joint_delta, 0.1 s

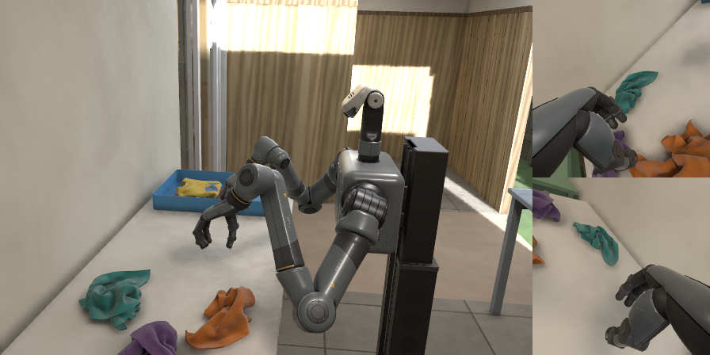R joints 23 38 -16 143 40 -106 33, 464 -141 1020, 0 -1 -100, 93 36 0, 44, tips 16 17 124, 26 77 125, 6 77 124, -15 77 121. L joints 20 38 4 144 46 -115 30, 457 243 1062, 0 0 -100, -98 18 0, 45, tips 17 -16 124, 26 -78 125, 6 -78 124, -15 -78 121. Torso joints 623. Base. Camera 235 1364 1605, 8 -95 -30, -99 -10 3

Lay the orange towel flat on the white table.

R521481417477471542497495t500503500i500498500m500500500r500500500 L499500501499500501499501t500501500i500500500m500500500r500500500 B500500500
